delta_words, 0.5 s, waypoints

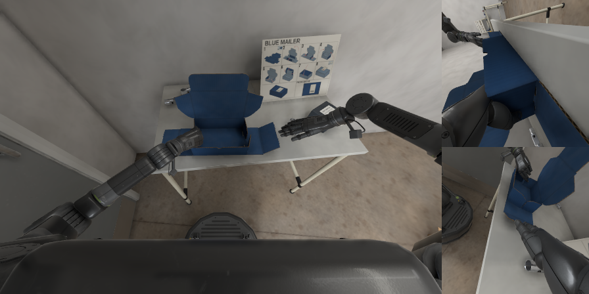R 366 529 372, 9 100 -4, -95 10 31, 30, tips 56 104 75, 27 144 97, 5 153 102, -17 145 97, -40 123 85. L -120 540 426, -9 41 91, -100 -2 -9, 0, tips 15 -40 124, 17 -52 125, 6 -45 62, -10 -43 56, -22 -41 51. Base. Head 0 55. Camera 588, 0 84 54, 100 0 0

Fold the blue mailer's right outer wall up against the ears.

R left 51 down 36 away 12 tipnear 1 ccw 4 tipright 4 open 1t500500500i500500500m500501500l500500500 L left 1 down 9 tipaway 0 open 1t505480492i504519491m500500501r500500500l501501501 B500500500
